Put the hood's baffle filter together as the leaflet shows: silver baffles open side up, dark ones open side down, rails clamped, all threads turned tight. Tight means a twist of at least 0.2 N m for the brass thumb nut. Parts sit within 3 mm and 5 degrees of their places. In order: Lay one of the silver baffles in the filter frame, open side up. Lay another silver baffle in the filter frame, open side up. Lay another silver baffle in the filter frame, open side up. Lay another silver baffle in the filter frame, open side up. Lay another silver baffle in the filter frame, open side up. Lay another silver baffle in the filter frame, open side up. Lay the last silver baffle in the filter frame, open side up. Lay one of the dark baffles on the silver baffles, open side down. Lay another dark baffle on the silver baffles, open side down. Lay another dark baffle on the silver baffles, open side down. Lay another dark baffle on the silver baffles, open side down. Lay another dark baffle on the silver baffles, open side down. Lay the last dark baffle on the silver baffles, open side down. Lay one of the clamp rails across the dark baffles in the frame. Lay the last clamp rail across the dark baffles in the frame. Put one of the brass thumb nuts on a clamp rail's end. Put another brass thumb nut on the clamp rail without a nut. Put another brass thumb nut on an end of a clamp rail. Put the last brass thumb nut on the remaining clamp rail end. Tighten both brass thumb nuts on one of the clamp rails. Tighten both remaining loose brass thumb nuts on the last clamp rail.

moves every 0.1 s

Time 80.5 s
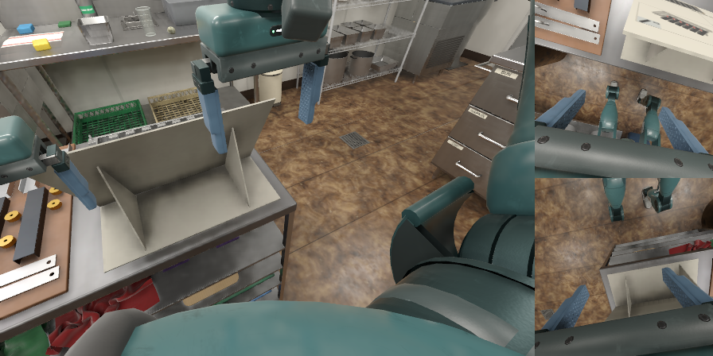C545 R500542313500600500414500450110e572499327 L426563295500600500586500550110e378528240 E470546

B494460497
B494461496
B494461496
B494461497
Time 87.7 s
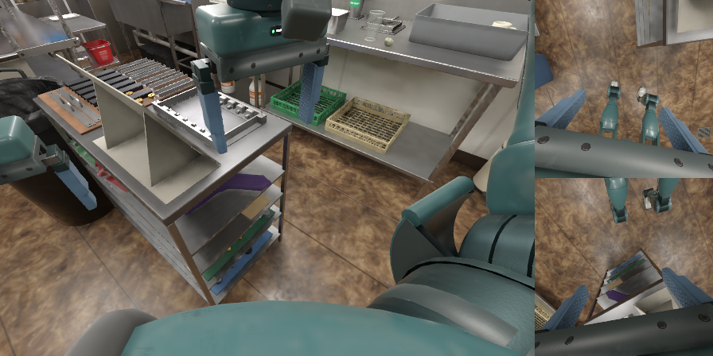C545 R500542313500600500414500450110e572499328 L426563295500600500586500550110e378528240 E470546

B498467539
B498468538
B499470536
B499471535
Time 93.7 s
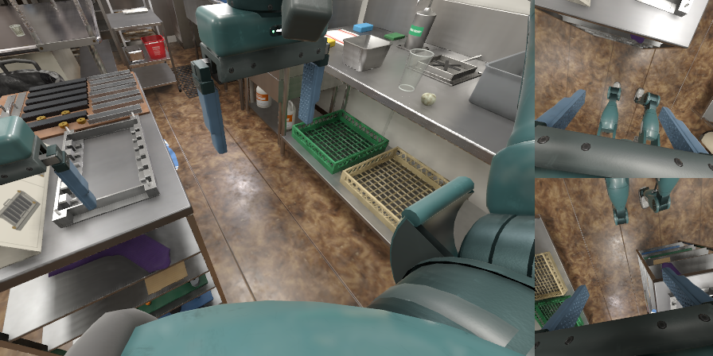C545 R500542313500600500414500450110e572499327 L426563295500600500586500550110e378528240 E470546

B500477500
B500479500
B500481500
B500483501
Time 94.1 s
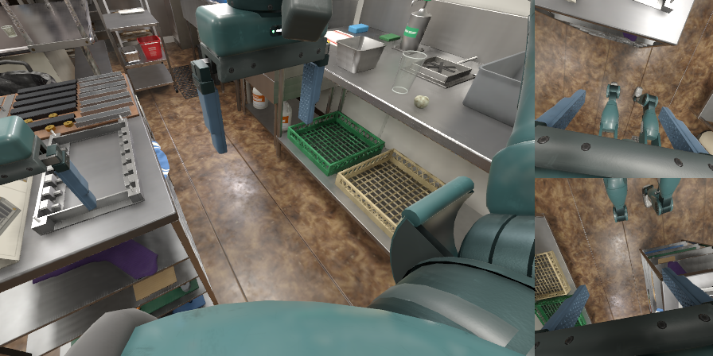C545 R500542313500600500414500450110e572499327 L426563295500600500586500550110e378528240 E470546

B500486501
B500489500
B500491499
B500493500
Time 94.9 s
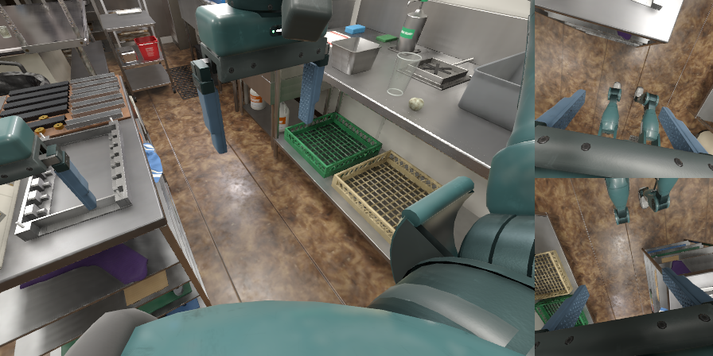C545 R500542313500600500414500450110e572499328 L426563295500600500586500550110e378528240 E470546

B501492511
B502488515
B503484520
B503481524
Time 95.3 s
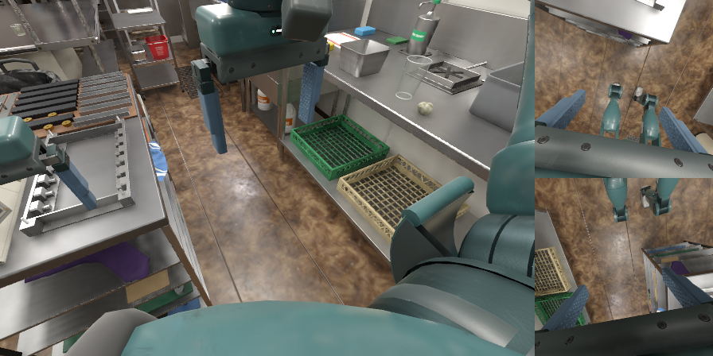C545 R500542313500600500414500450110e572499328 L426563295500600500586500550110e378528240 E470546

B504478529
B505475533
B505472536
B505470539
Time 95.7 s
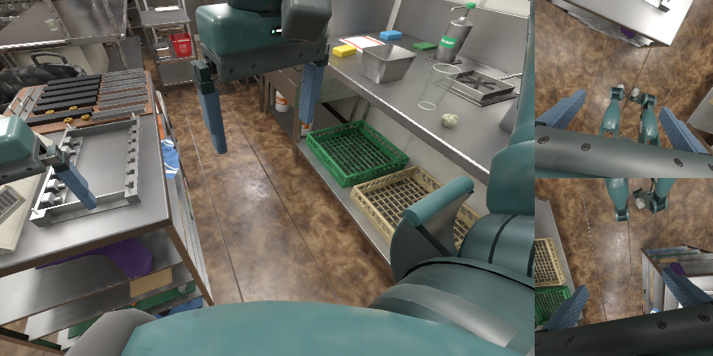C545 R500542313500600500414500450110e572499327 L426563295500600500586500550110e378528240 E470546

B506468542
B507466544
B507464546
B507463548
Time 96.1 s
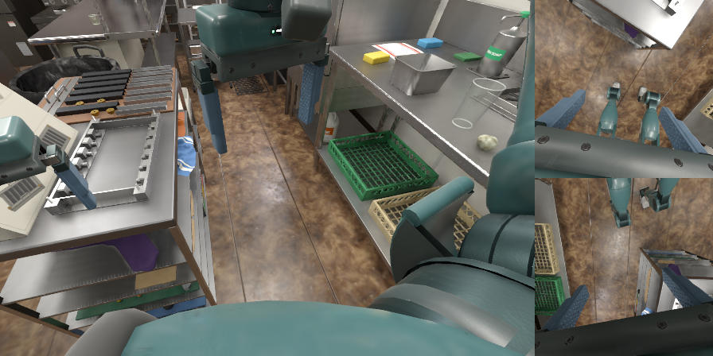C545 R500542313500600500414500450110e572499327 L426563295500600500586500550110e378528240 E470546

B507463549
B507462549
B508462550
B508462549
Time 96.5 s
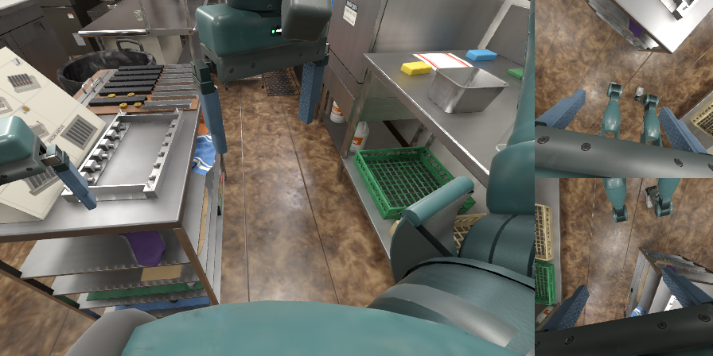C545 R500542313500600500414500450110e572499328 L426563295500600500586500550110e378528240 E470546

B508463549
B507464547
B506465546
B506466544
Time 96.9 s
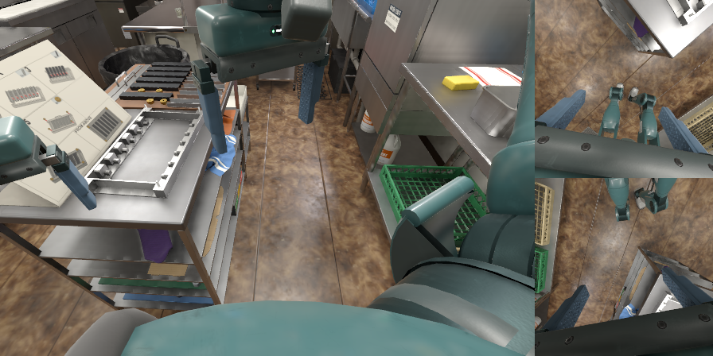C545 R500542313500600500414500450110e572499328 L426563295500600500586500550110e378528240 E470546

B506469541
B506471538
B505473535
B504476531
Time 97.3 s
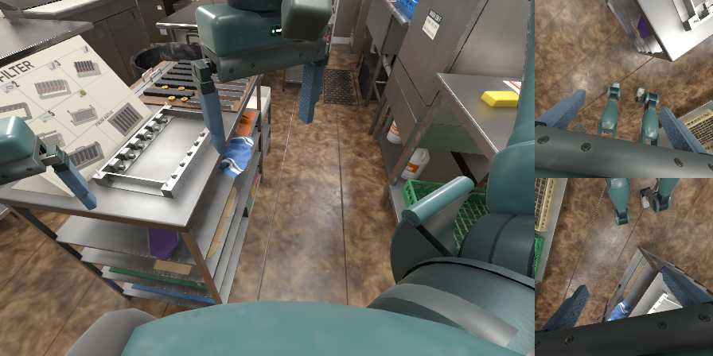C545 R500542313500600500414500450110e572499327 L426563295500600500586500550110e378528240 E470546

B504479527
B503482523
B502486519
B502489514
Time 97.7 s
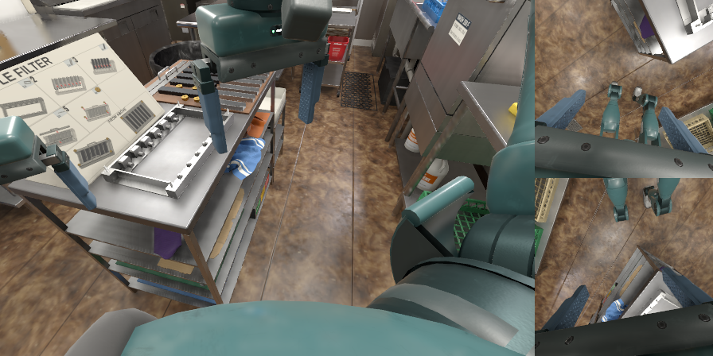C545 R500542313500600500414500450110e572499327 L426563295500600500586500550110e378528240 E470546

B501493509
hold
hold
hold
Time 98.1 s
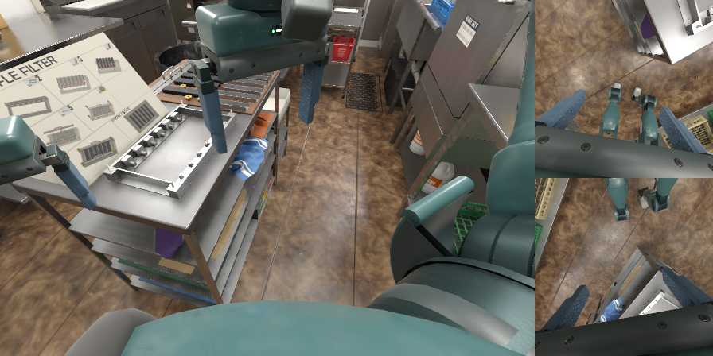C545 R500542313500600500414500450110e572499328 L426563295500600500586500550110e378528240 E470546

B500498502
B500495505
B501492509
B501489513
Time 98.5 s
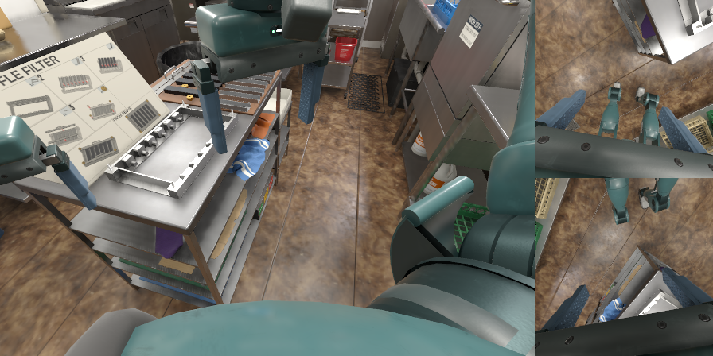C545 R500542313500600500414500450110e572499328 L426563295500600500586500550110e378528240 E470546

B501486518
B501482522
B502479525
B502476528
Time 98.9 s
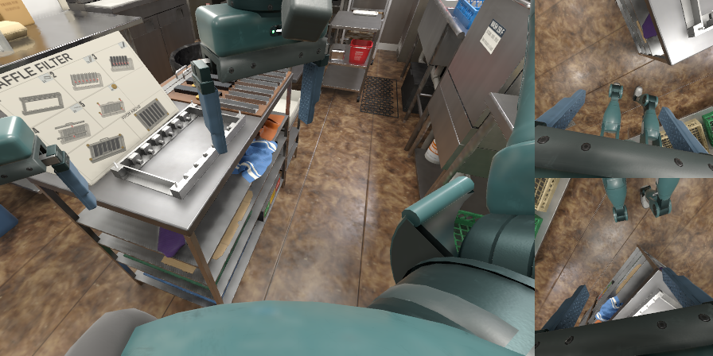C545 R500542313500600500414500450110e572499328 L426563295500600500586500550110e378528240 E470546

B502473532
B502470535
B503469538
B503467540
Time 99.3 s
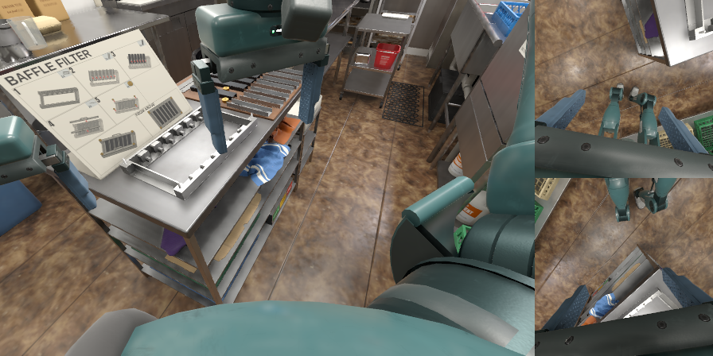C545 R500542313500600500414500450110e572499328 L426563295500600500586500550110e378528240 E470546

B503465542
B503463544
B504463545
B504462546
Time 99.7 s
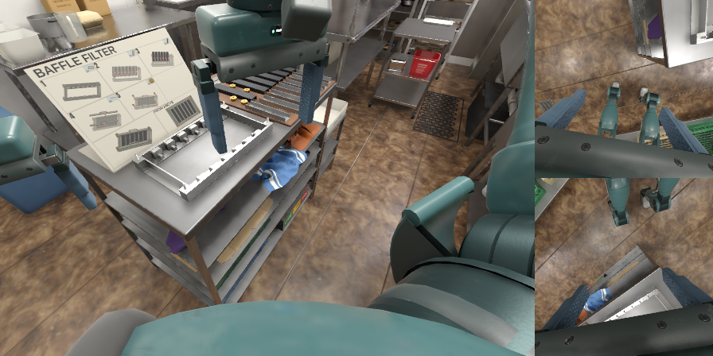C545 R500542313500600500414500450110e572499328 L426563295500600500586500550110e378528240 E470546

B504462546
B503462546
B503461547
B504462546
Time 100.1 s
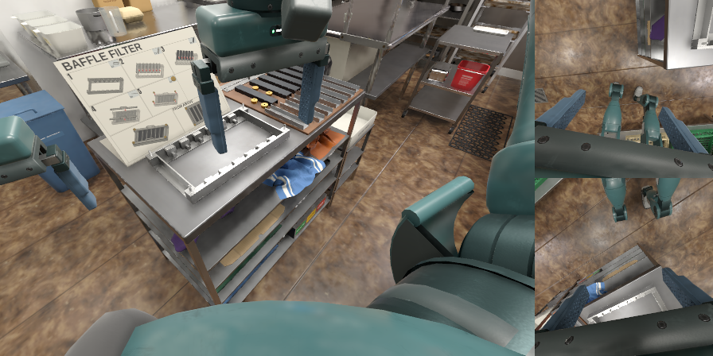C545 R500542313500600500414500450110e572499328 L426563295500600500586500550110e378528240 E470546

B504463544
B503465542
B503466540
B503468538
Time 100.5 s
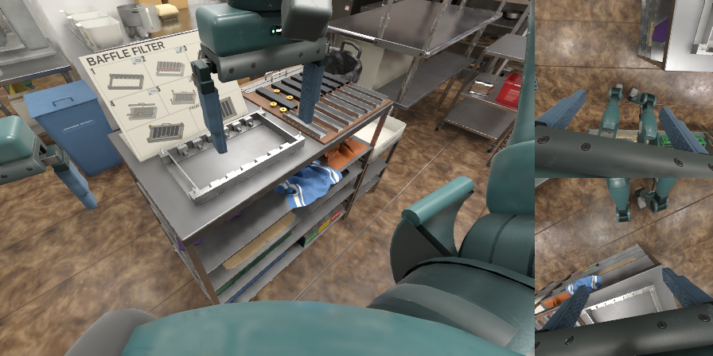C545 R500542313500600500414500450110e572499328 L426563295500600500586500550110e378528240 E470546

B503470537
B502473534
B502475530
B502478526
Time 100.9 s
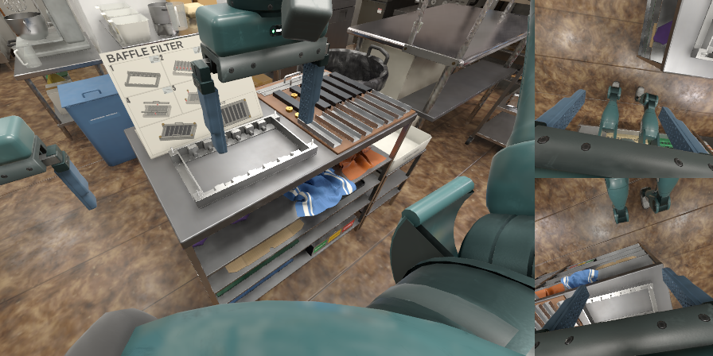C545 R500542313500600500414500450110e572499328 L426563295500600500586500550110e378528240 E470546

B501481523
B501484519
B501488515
B501491511
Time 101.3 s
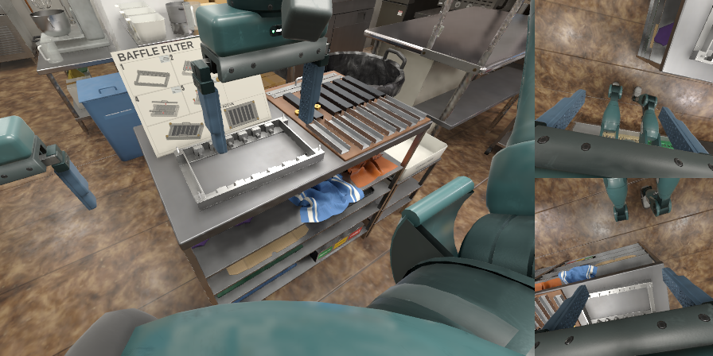C545 R500542313500600500414500450110e572499328 L426563295500600500586500550110e378528240 E470546

B500494506
hold
B500498501
B500496503
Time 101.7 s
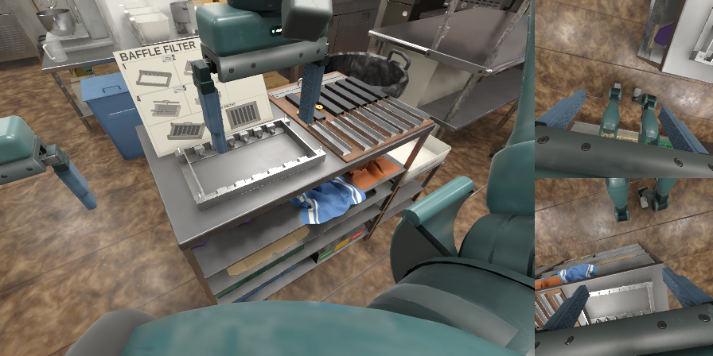C545 R500542313500600500414500450110e572499328 L426563295500600500586500550110e378528240 E470546

B500492505
B499489507
B499485509
B499482511
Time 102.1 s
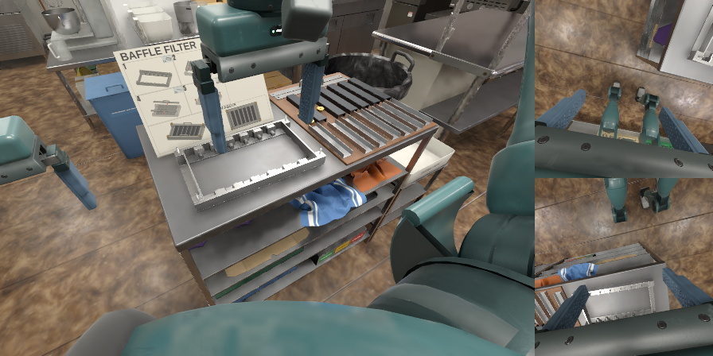C545 R500542313500600500414500450110e572499328 L426563295500600500586500550110e378528240 E470546

B500479512
B499477513
B499475515
B499472517
